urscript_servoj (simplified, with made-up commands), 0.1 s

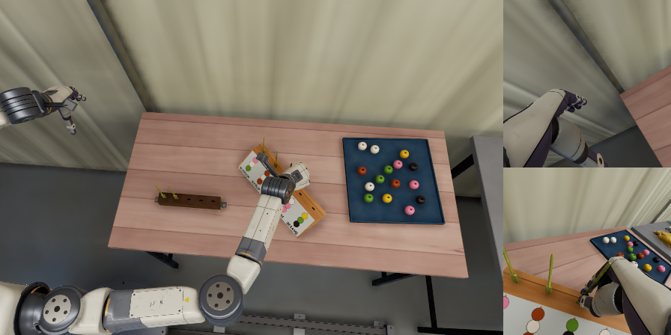R joints 86 90 -97 68 79 -40 50, 496 -753 102, 27 14 -95, 53 -85 2, 0, tips 15 40 125, 16 54 126, 7 44 68, -10 41 60, -21 40 55. L joints 109 -1 -89 69 -107 85 -110, 615 -108 306, 0 0 -100, -100 0 0, 96, tips 15 12 123, 21 -106 124, 4 -106 125, -13 -107 122, -28 -104 102. Torso joints 641. Base. Camera 56 -646 1151, 41 2 -91, 0 -100 -2
right: servoj([1.4939, 1.5655, -1.6893, 1.1933, 1.3720, -0.6963, 0.8771])
right: rq_move(255)
right: set_thumb([0.015, 0.040, 0.125])
right: set_index([0.016, 0.054, 0.126])
right: set_middle([0.007, 0.044, 0.068])
right: set_ring([-0.010, 0.041, 0.060])
right: set_little([-0.021, 0.040, 0.055])
left: servoj([1.9100, -0.0147, -1.5592, 1.2033, -1.8633, 1.4766, -1.9113])
left: rq_move(0)
left: set_thumb([0.015, 0.012, 0.123])
left: set_index([0.021, -0.106, 0.124])
left: set_middle([0.004, -0.106, 0.125])
left: set_ring([-0.013, -0.107, 0.122])
left: set_little([-0.028, -0.104, 0.102])
set_torso([0.641])
set_base([0.000, 0.000, 0.0000])

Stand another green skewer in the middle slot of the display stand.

right: servoj([1.4733, 1.5591, -1.7017, 1.1860, 1.3788, -0.6660, 0.8847])
right: set_thumb([0.015, 0.046, 0.123])
right: set_index([0.017, 0.046, 0.124])
right: set_middle([0.007, 0.044, 0.069])
left: servoj([1.9099, -0.0153, -1.5593, 1.2024, -1.8633, 1.4765, -1.9117])
set_base([0.000, 0.000, 0.0001])
